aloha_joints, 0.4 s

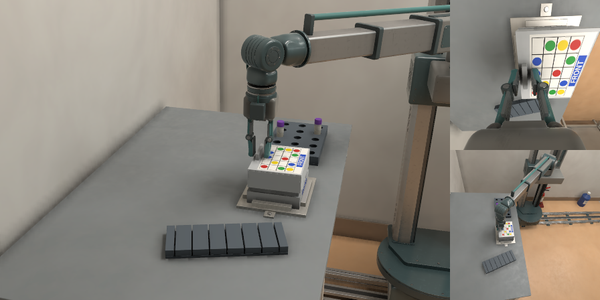R joints 40 94 210 211 0 -94 141, 721 -568 110, 0 0 -100, 2 100 0, 22. Torso joints 642. Base. Camera 1861 -372 635, -88 -22 -41, -24 97 0
[0.701, 1.634, 0.210, 0.211, -0.005, -1.635, 2.464, 0.23, 0.642, 0.000, 0.000, 0.000]

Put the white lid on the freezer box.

[0.692, 1.674, 0.209, 0.209, -0.005, -1.675, 2.474, 0.23, 0.642, 0.000, 0.000, 0.000]
